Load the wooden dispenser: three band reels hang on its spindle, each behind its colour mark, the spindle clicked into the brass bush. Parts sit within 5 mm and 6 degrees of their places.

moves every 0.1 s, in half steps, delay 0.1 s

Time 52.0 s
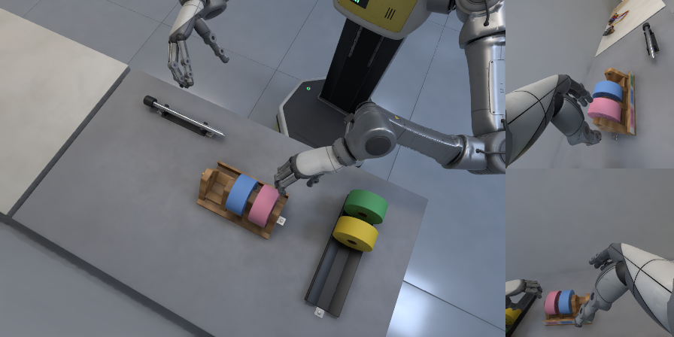C568 R475652375544567440432481429104t509490633i525612635m507613635r489613631e466691478 L534694319482597482596521518062t512488634i525410635m507410636r488410631e651676333

L576502483522470506500
L576502481522470506500
L574502482522472506500
L576500483522472506500
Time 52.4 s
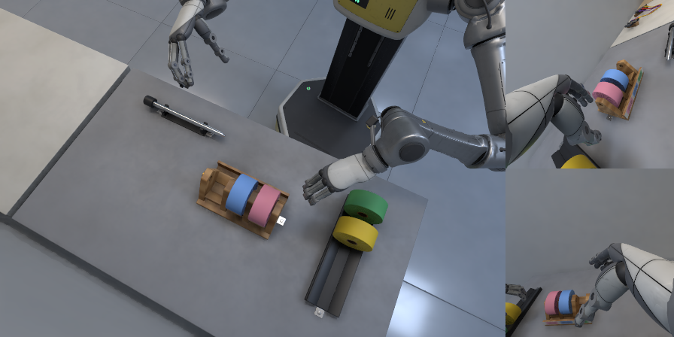C568 R475652375544567440432481429104t509490633i525612635m507613635r489613631e466691478 L548694316480598493589522540062t512488634i525410635m507410636r488410631e663678336

L576500483522470506500
L576502483522470506500
L576502483522470506500
L576502483522470506500
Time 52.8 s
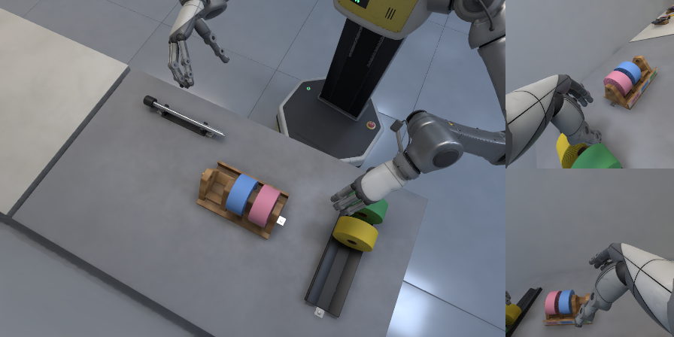C568 R475652375544567440432481429104t509490633i525612635m507613635r489613631e466691478 L566695312473596506574516565062t512488634i525410635m507410636r488410631e682679343

L574502484522470506500
L575502485522472506500
L575502485522472506500
L570502485522472506500
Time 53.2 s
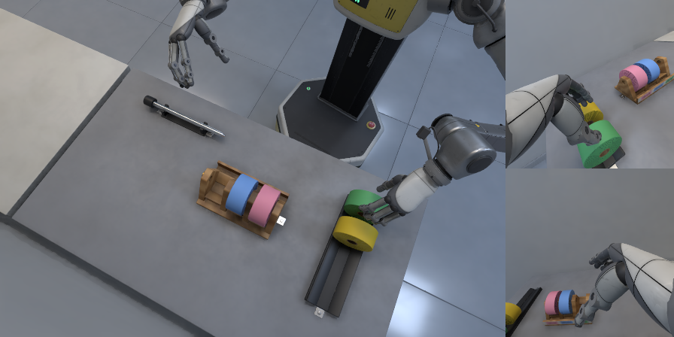C568 R475652375544567440432481429104t509490633i525612635m507613635r489613631e466691478 L582695309465593516557508581062t512488634i525410635m507410636r488410631e696677350

L559502488518478503500
L542500493511484501500
L524498496506490500500
L508498500
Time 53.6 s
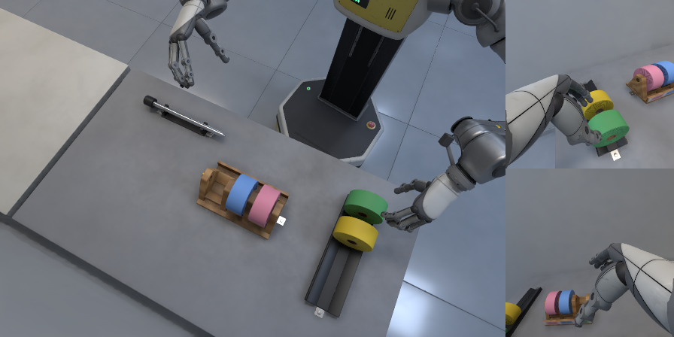C568 R475652375544567440432481429104t509490633i525612635m507613635r489613631e466691478 L591696307461590520547501589062t512488634i525410635m507410636r488410631e702675354

hold
L501498504500500500500
hold
L501498502
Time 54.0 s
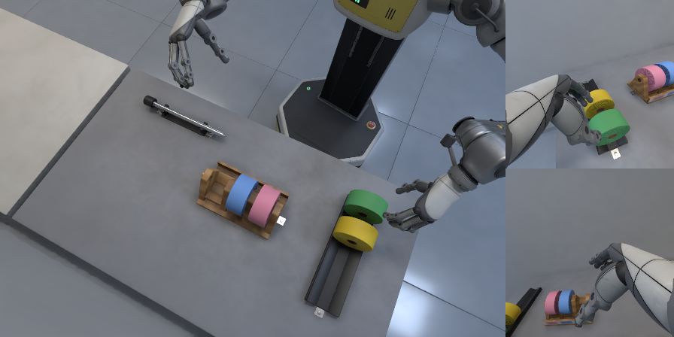C568 R475652375544567440432481429104t509490633i525612635m507613635r489613631e466691478 L592696307461590520546500589062t512488634i525410635m507410636r488410631e703675354

hold
hold
L499500502
L497500503
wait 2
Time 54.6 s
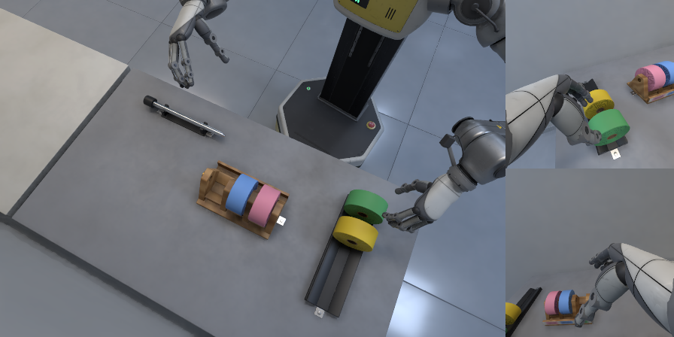C568 R475652375544567440432481429104t509490633i525612635m507613635r489613631e466691478 L591696307461590520546500589062t512488634i525410635m507410636r488410631e703675354

hold
L494516508
L487536512
L481546514
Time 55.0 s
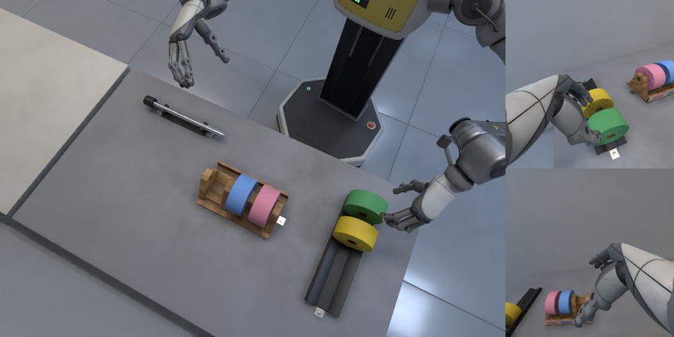C568 R475652375544567440432481429104t509490633i525612635m507613635r489613631e466691478 L590699307461590520546500589062t512488634i525410635m507410636r488410631e702676354

L481546514t500498500i500502500m500502500r500502500
L483538513t501495500i500505500m500505500r500505500
L488528510m500505500
L493514506t501496500i500505500m500505500r500505500
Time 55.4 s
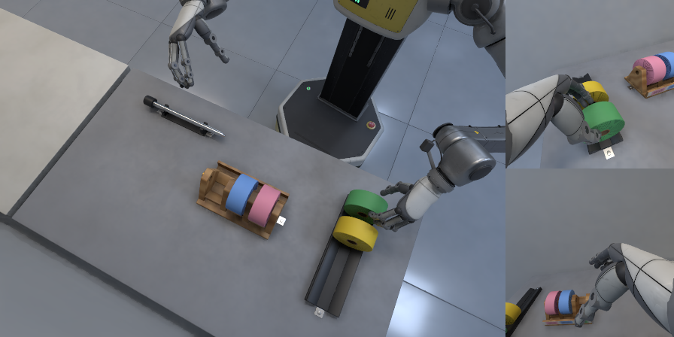C568 R475652375544567441432481429104t509490633i525612635m507613635r489613631e466691478 L586708310461590520546500589055t513485634i525414635m507413636r488413631e699684356

L499502502t501496500i500505500m500506500r500505500
Li500505500m500506500r500505500
Lt501496500i500499500m500500499r500505500
Lt500493499i500503499m500502499r500501500
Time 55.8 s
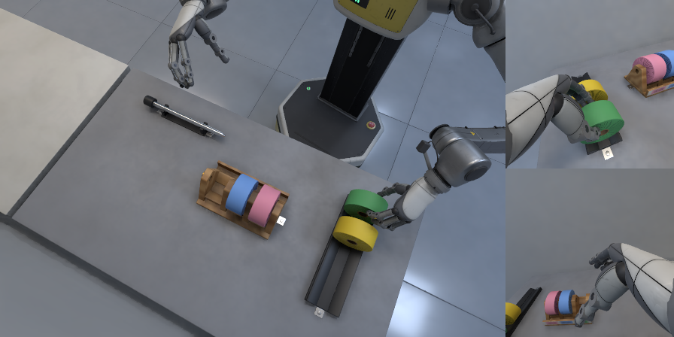C568 R475652375544567440432481429104t509490633i525612635m507613635r489613631e466691478 L586709310461590520546500589048t513482634i525418636m507418636r488418631e698685356

Lt502478496i499512498m500506498r500502500
Lt503466491i499520496m500512497r500505499
Lt503464489i499521495m499513497r500506499
L501498504t503464488i498523494m499514496
Lt503464488r500506499
L501496504t503464488
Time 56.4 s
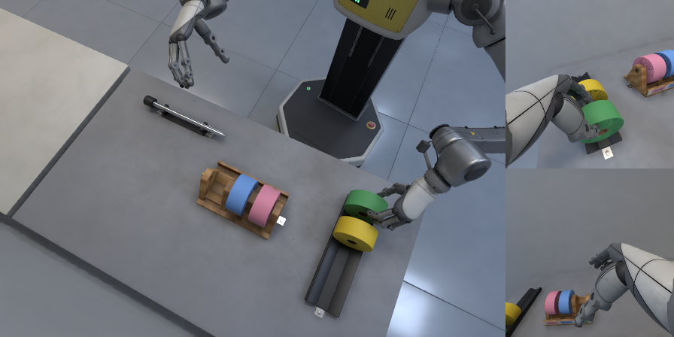C568 R475652375544567440432481429104t509490633i525612635m507613635r489613631e466691478 L586709310461590520546500589042t514478634i525419635m506419635r488419631e698686356

Lt503464488
Lt503464488r501506499
Lt503464488m500513497
R493506506503500503500t500503501i500497501m500497500r500497500 L504484501498502499500t503464488
R482518511509500510500t501507501i500493501m500493500r500493500 L510462497493508498500t503464488
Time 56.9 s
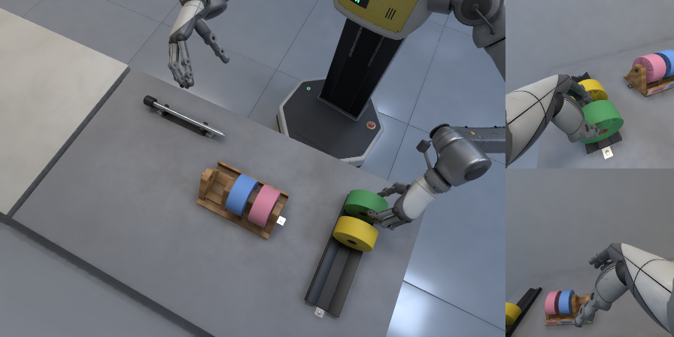C568 R475652375544567440432481429104t509490633i525612635m507613635r489613631e466691478 L586709310461590520546500589042t514478634i524420635m506419635r489419631e698686356

R472530518514500519500t501509500i500491500m500490500r500490500 L517432493489514497500t503463488i499522495
R463540525520498526500t502510500i500490499m500490500r500490500 L523406492486518495500t503463488
R457548526523498529500t502509500i500491499m500490500r500490500e487482528 L517400493482522495500t503463488
R456550527523500529500t502510500i500491500m500490500r500490500e489486528 L501406498480526495500t503463487
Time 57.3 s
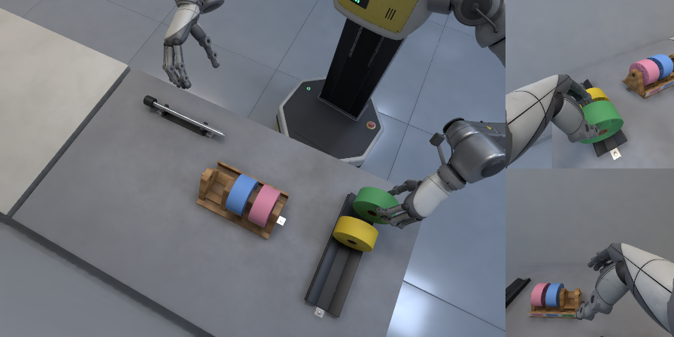C568 R469659378535578448435480426085t510500634i525601635m506602635r489602631e464688484 L589697308465592517554505584042t514478634i525420635m507420635r489419631e702675353

R453552525524500528500t502510500i500490500m500489500r500490500e489484528 L478422504479528493500t503463487
R453554525525498530500t502510500i500490500m500489500r500490500 L455440510479528493500t502463487
R453554525523498531500t502510500i500490500m500489500r500489500 L436460518478528494500t502463487
R455552525523500529500t501508500i500495500m500495500r500495500 L422478524478530494500t502463487
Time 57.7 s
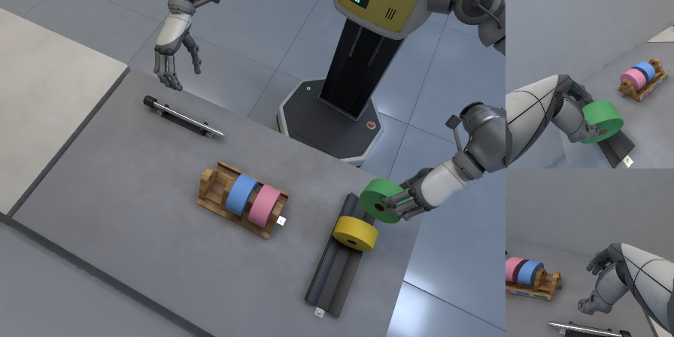C568 R457673385514593466441480422056t513514634i525587635m506586635r489587631e461683492 L584680308473596507572515568042t514478634i525420636m507420635r489419631e695664345

R455552525525500530500t500502500i500495500m500496500r500496500 L412488528478530494500t502463487
R455554525525500530500t500498500i501500500m500499500e495490518 L407492530478528496500t502463488
R456554527523498529500t500506499i500496499m500497499e494484522 L405494532478528496500t502463488
R456554527523498531500t500501500i500499500m500499500e487462528 L405496532478528494500t502463488
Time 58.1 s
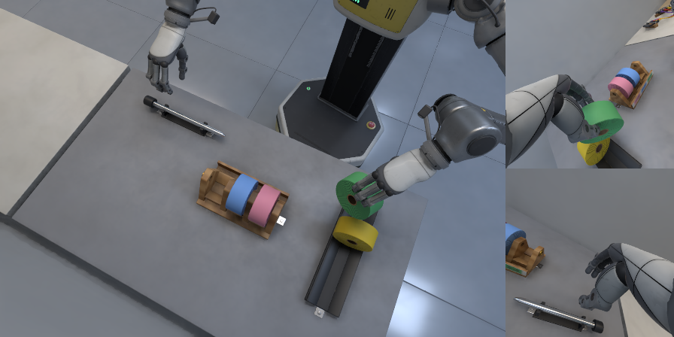C568 R447684390495598481445482418047t513518634i525582635m506581635r489582631e460681496 L567679313479598498584520550042t514478634i525420636m507420636r489419631e682666338

R456554527523500531500t500502500i500499500m500499500e483444528 L405494532478528494500t502463487
R457554524523500529500e483442521 L407494532478528496500t502463487
R457554524523498529500e485446514 L407496530478530496500t502463488
R459554524523498531500m500501500e488454503 L407496530478530496500t502463488
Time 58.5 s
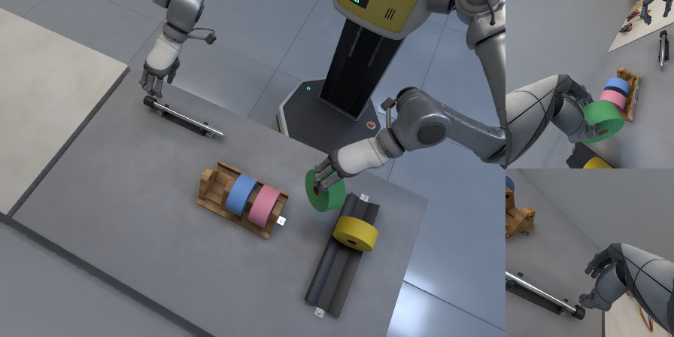C568 R436697395473596499450485415043t514521634i525580635m506580635r489582631e457670503 L546679319482597486594521527042t514478634i525420636m507420636r489419631e661668332

R459554524523498529500e491464496 L407496530476528496500t502463487
R461552523522498527500e493478491 L409496531476528496500t502463487
R468542519519500522500e494482487 L409496531478528494500t502463487
R479528514511500516500e497488488 L409496529478528494500t502463487
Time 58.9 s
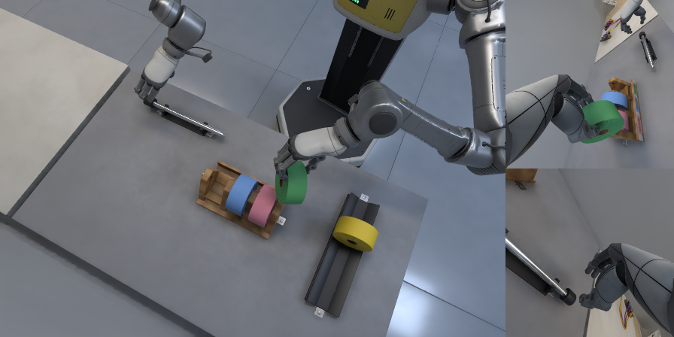C568 R425709401453587515454490412044t514521634i525580635m506581635r489582631e454662504 L525679324483595473598518502042t514478634i525420636m507420636r489419631e640666330

R488514510507500510500 L409496529478530496500t502463487
R497504505 L409496531478530496500t502463487
L411496531478528496500t502463488
L410498529478528496500t502463488
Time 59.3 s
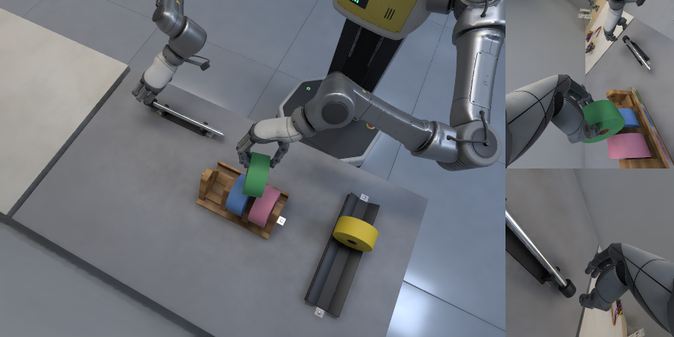C568 R421713403446582520454491411044t514521634i525580635m506581635r489582631e454660503 L504679330481591462597511478042t514478634i525420636m507420636r489419631e620662331

L416506525479528498500t502463488
L426518525481524497500t502463488
L447528517485518498500t502463488
L474532509t502463488
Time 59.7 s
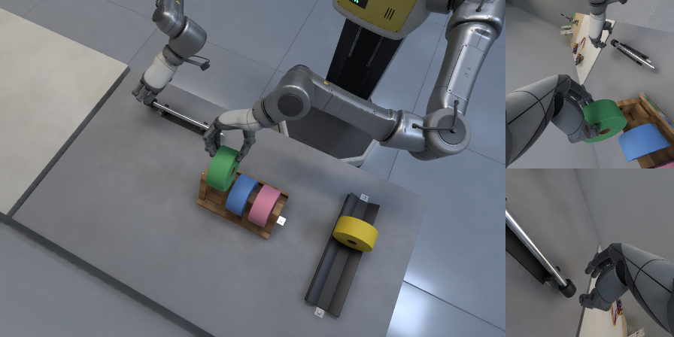C568 R421713403446582520454491411044t514521634i525580635m506581635r489582631e454660503 L485681335477585453591501458042t514478634i525420636m507420636r489420631e603657336

L497526503499502502500t502463488
Lt502463488
Lt502463488
Lt502463488
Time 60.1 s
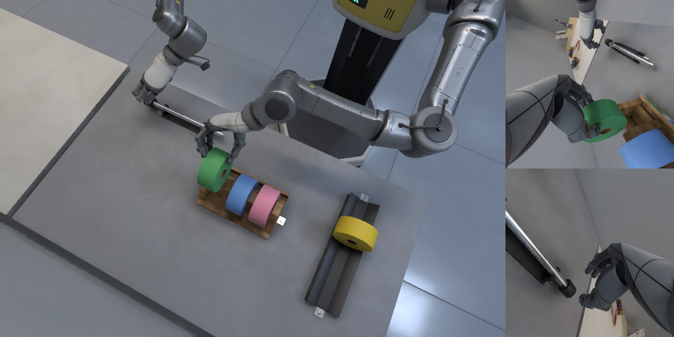C568 R422713403446582520455491411044t514521634i525580635m506581635r489582631e454660502 L481687336475584451589500454042t514478634i525420636m507420636r489420631e600660338

L502496501t502463488
L502496501498500501500t502463488
Lt502463488
R504494501 Lt502463488
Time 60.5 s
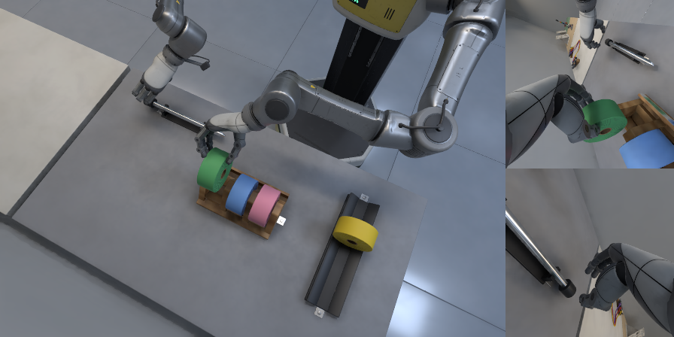C568 R421713403446582520454491411044t514521634i525580635m506581635r489582631e454660503 L481687336475583451589500454042t514478634i525420636m507420636r489420631e600660338

Lt502463488
R504496501 Lt502463488
Lt502463488
Lt502463488
L504496499t502463488r499505499
L505500496501502504500t502463488
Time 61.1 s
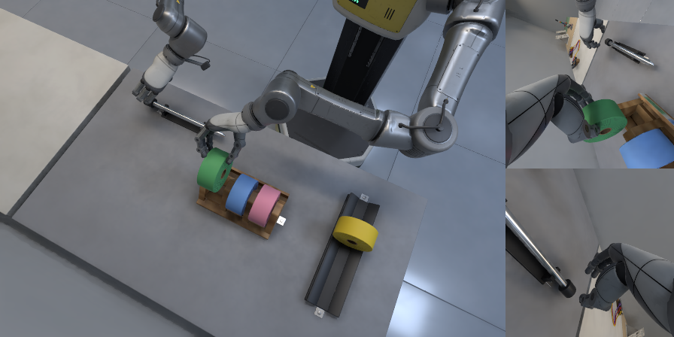C568 R422713403446582520454491411044t514521634i525580635m506581635r489582631e454660503 L481687336475583451589500454042t514478634i525420636m507420636r489420631e600660338

L505504495502502506500t502463488r500505499
L505504495t502463488
Lt502463488m500513496
Lt502463488
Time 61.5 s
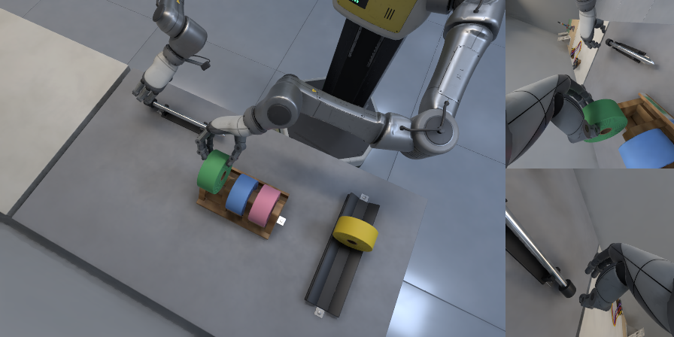C568 R422713403446582520455491411044t514521634i525580635m506581635r489582631e454660503 L481688335473583452589502454042t514478634i525420636m507420636r488421631e601662338

Lt502463488
Lt502463488
Lt502463488
Lt502463488
L506494500t502463488
Lt502463488
Lt502463488
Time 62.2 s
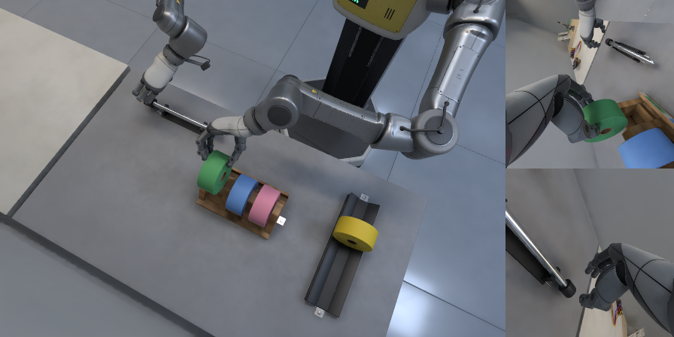C568 R422713403446582520454491411044t514521634i525580635m506581635r489582631e454660503 L481688335473583452589502454042t514478634i526420636m507420636r488421631e602662338

Lt502463488
Lt502463488
L502502501t502463488
L501516502t502463488
L501534502t502463488
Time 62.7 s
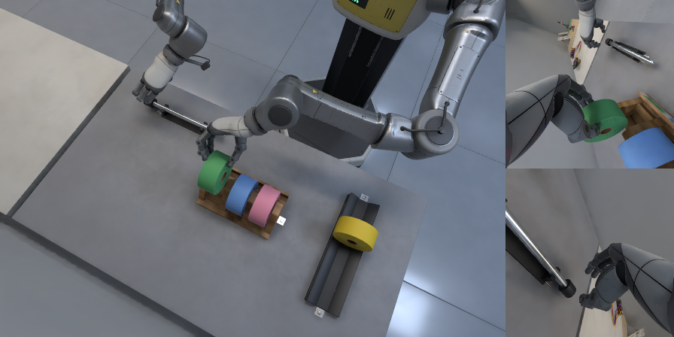C568 R422713403446582520454491411044t514521634i525580635m506581635r489582631e454660503 L481689335473583452589502454042t514478634i526420636m507420636r488421631e602662338

L502548501t502463488
L504558501t502463488
L505560503t502463488
L504552501t502463488
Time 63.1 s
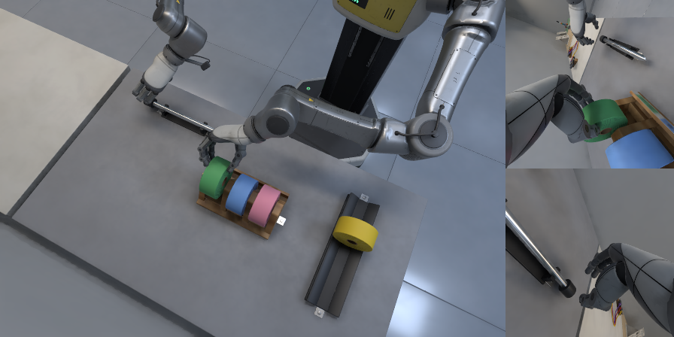C568 R422713403446582520454491411044t514521634i525580635m506581635r489582631e454660503 L481699335473583452589502454042t514478634i526420636m507420636r488421631e602668339

L502536501t502463488
L503522503t502463488
Lt502463488
Lt502463488
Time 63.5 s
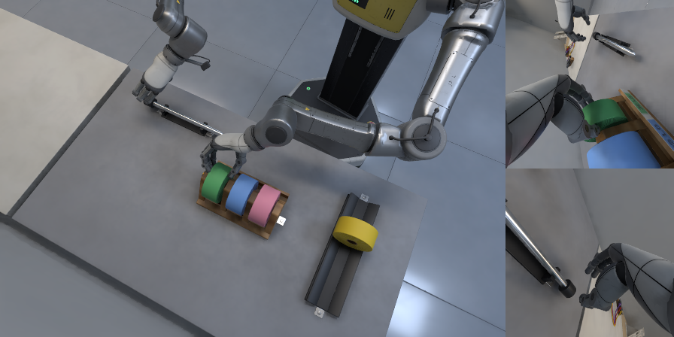C568 R422713403446582520455491411044t514521634i525580635m506581635r489582631e454660503 L481709335473583452589502454042t514478634i526420636m507420636r488421631e603674341

Lt502463488
Lt502463488
R501508502 L504500499t501479495i498512497m500507498r500502500
R495528504 L504500501500500500500t500498500i500501500m500501500r500501500
R491546505 L502500501t500501500i500499500m500499500r500499500
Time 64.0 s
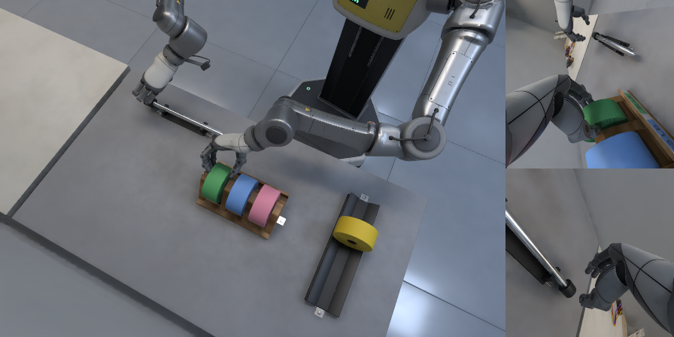C568 R422714403446582520454491411044t514521634i525580635m506581635r489582631e454661503 L481709335473583452589502454043t514479634i525420635m507419636r488421631e603674341

R491556505
R495552504t500503500i500498500m500497500r500497500 Lt500499500i500499500m500499500r500499500
R497542503t501504500i500496500m500495500r500495500 Lt500499500m500499500r500499500
R499526502t501504500i500496500r500495500 L504488501t500502500i500496500m500495500r500495500
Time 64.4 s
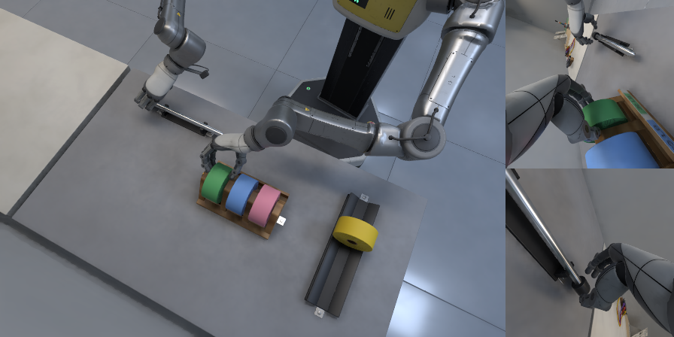C568 R419725404446582520454492411042t514522634i525580635m506580635r489581631e455666502 L481709335473583452589502454048t513482634i526418636m507418636r488419631e603674341

R501510502t501504500i500496500m500495500r500495500 L504462501t499506499i500492499m500493499r500490500
Ri500496500m500495500r500495500 L513436503i499493500m499495500r500493500
Rt500503500i500496500m500495500r500495500 L532420510t500502500i499498500m499499499r500498500
Rt500500501i500496500m500501500r500495500 L559426519i500502501m499501500e538464471
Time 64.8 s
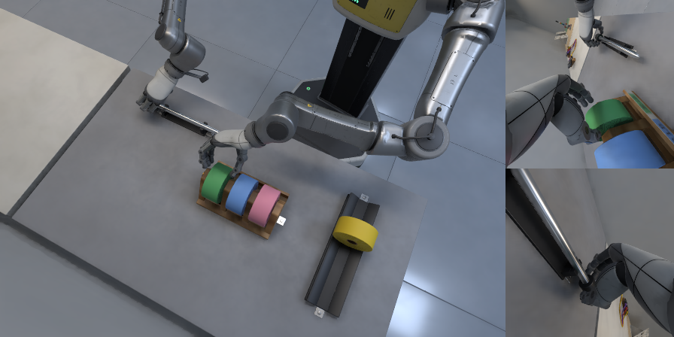C568 R419729404446582520454491411032t515526634i525574635m506574635r489574631e456667502 L482702335473583452589502454059t513487633i525411635m507411636r488411631e603671340

Ri500501500m500499500r500496500 L584446527i500502500
Rt501513497i499495499m500496499 L597464529m500501500
Rt503527491i498487496m500491497 L595474530i500501500
R502498499t504536486i498480494m500489496 L582480525t500499500
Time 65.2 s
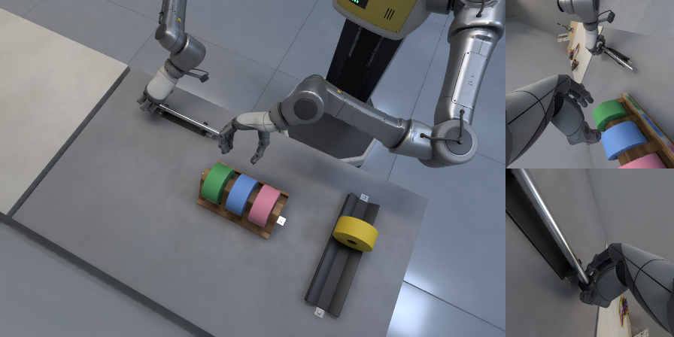C568 R419729404446582520454491411030t515527635i525573635m506573636r489569631e456667502 L497690340472583451589503454058t513486634i525413636m506412636r488412631e616666333

Rt503533487m500488496 L561486518
Rt503534487i497478493m499486495r500498500 L539492512
Rt503533487
Rt503533487
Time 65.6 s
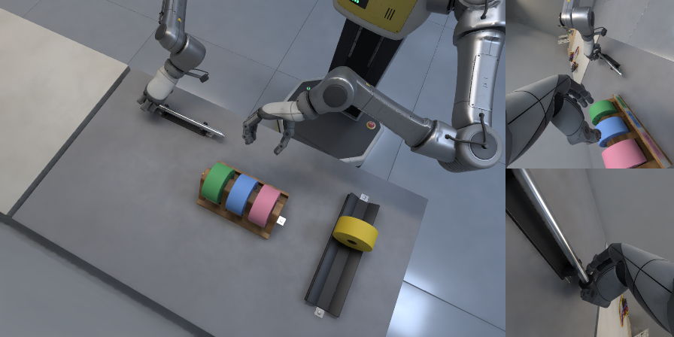C568 R419729404446582520455491411027t515530634i525572635m507573636r489568631e456667502 L511687345472583452588502453056t513486634i525413636m506413635r488412631e627666331

Rt503534486i498479493
Rt503534486 L504498501
R502486501t503534486
R502466501497500497500t503534486
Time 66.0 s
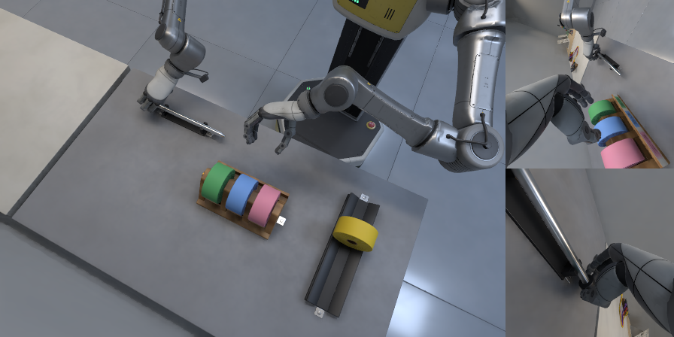C568 R419729404446582520455491411027t515530634i525572635m506573635r489567631e456667502 L511687345473583452589502454056t513485634i525413636m506413635r488412631e627666331

R498448494496500493500t503534486r500495498
R488440480496500493500t503534486
R478448456496500493500t503535486e491472459
R467472432t503535486e492476425
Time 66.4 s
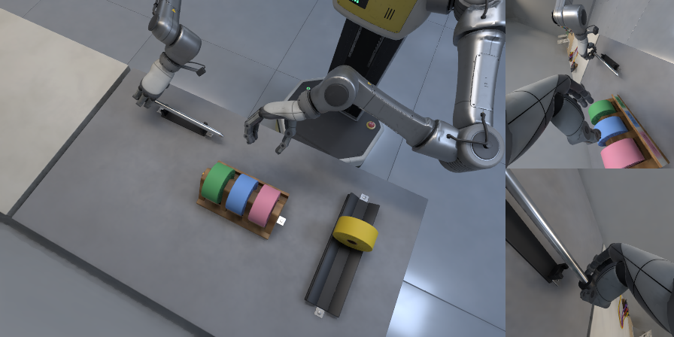C568 R417720402449584518455491411027t515529634i525572635m506572635r489566631e454662502 L511687345473583452589502454056t513485634i525413636m506413635r488412631e627666331

R460490416t503535486r500497499e494472404
R456496410500498500500t503535486e499468399
R458494414t503535486e505466397
R462494421498498501500t503535486e511474406
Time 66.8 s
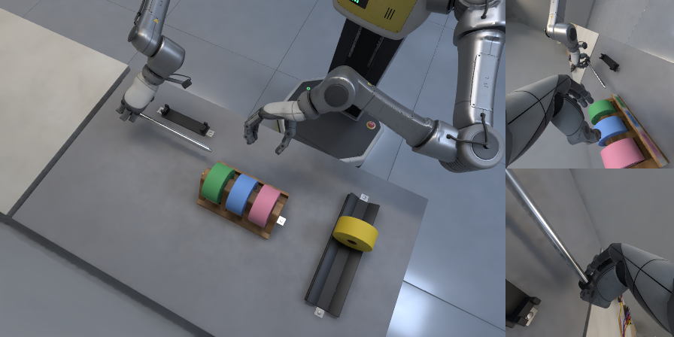C568 R409717385451585518455492411027t515529634i525572635m506572635r488566631e453656484 L511687345473583452589502454056t513485634i525413636m506413635r488412631e627666331

R469492434t503535486e515484419
R478494452t502535486e515492434
R488496472t502535486e511494458
R497496490t502535486e505498482
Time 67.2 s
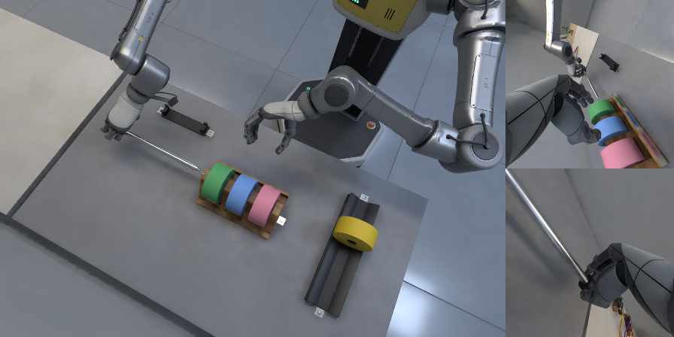C568 R401717371451585518455492411027t515529634i525572635m506572635r488566631e456651467 L511687345473583452589502454056t513485634i525413636m506413635r488412631e627666331

Rt502535486e503504495
R502496501t502535486
Rt502535486
Rt502535486
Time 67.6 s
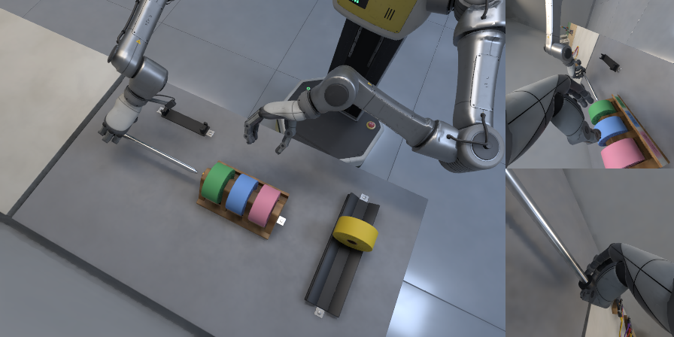C568 R400717369450585517456492411027t515529634i525572635m506572635r488566631e456650465 L511687345473583452589502454056t513485634i525413636m506413635r488412631e627665331

Rt502535486m500488496
R506496498497498497500t502535486
R511496495496498495500t502535486
R517496493496500493500t502535486
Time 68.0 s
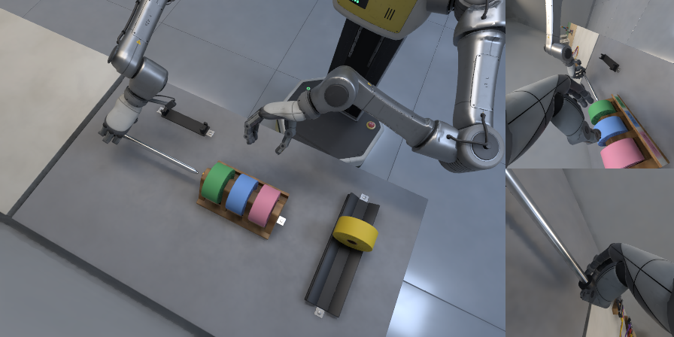C568 R401717369451586516456491411027t515529634i525572635m506572635r488566631e456651465 L511687345473583452589502454056t513485634i525413636m506413635r488412631e627666331

R522496490496500495500t502535486
R526496489t501535486
R528496488499500498500t501535486
R528496488t501535486
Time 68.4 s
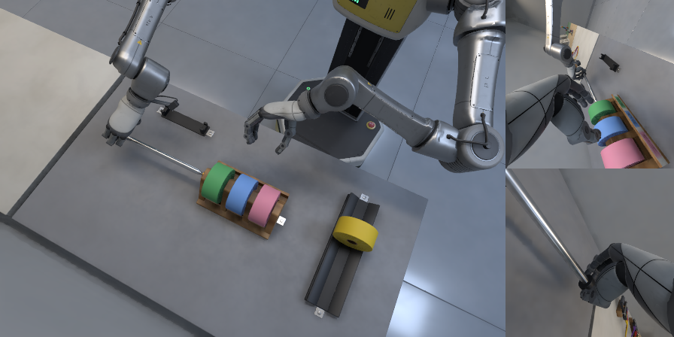C568 R404717367453587514456491411027t515529634i525572635m506572635r488566631e456651465 L511687345473583452589502454056t513485634i525413636m506413635r488412631e627666331

R528496488t501535486
R532496487t501535486
R537496484t501535486
R542494480t501535486
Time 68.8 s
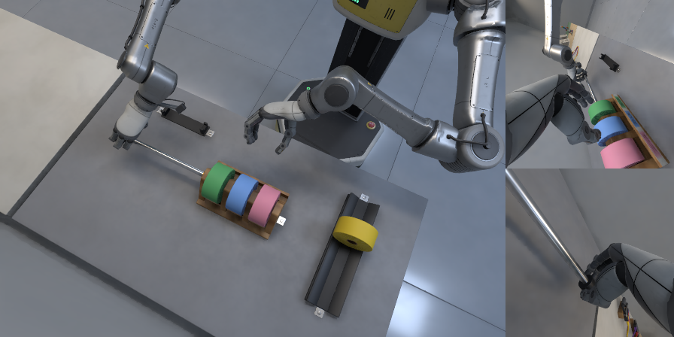C568 R410717364454587514456491411027t515529634i525572635m506572635r488566631e457651463 L511687345473583452589502454056t513485634i525413636m506413635r488412631e627666331

R548494478t501535486
R557496474t501535486
R562498470t501535486
R564496468t501535486
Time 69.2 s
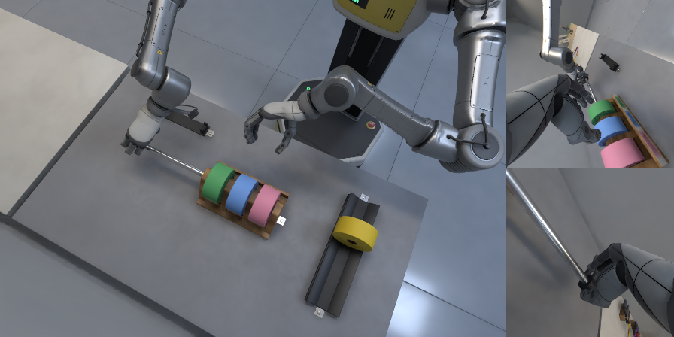C568 R420717359454587514456491411027t515529634i525572635m506572635r488566631e458650459 L511687345473583452589502454056t513485634i525413636m506413635r488412631e627666331

R566496467t501535486
R566496469t501535486
R568496469t500535486
R570494466t500535486
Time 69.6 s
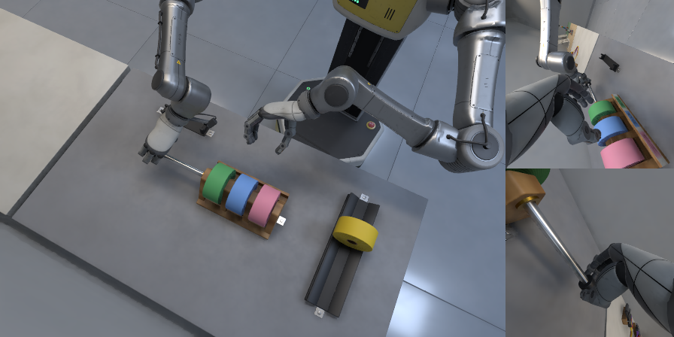C568 R432717352454587514456491411027t515529634i525572635m506572635r488566631e461651452 L511687345473583452589502454056t513485634i525413636m506413635r488412631e627666331

R570494466t500535486i498479492
R566496469t500535486
R551496475t500535486
R538496481t499520494i499488496m500493498r500499500
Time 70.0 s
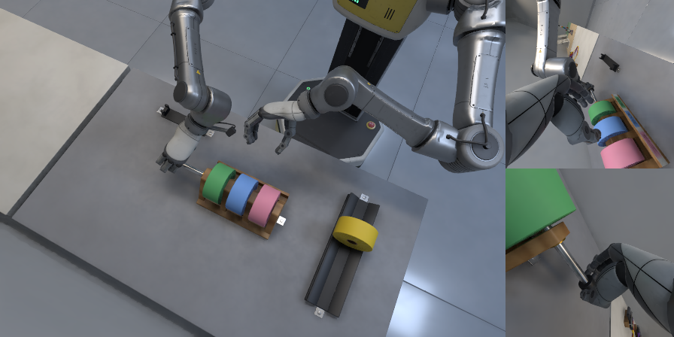C568 R445717346454587515455491411027t515529634i525572635m506572635r488566631e465651445 L511687345473583452589502454056t513485634i525413636m506413635r488412631e627666331

R523496492t500502500i500499500m500499500r500499500
R515496496t500499500i500501500m500501500r500501500
hold
Ri500501500m500501500r500502500
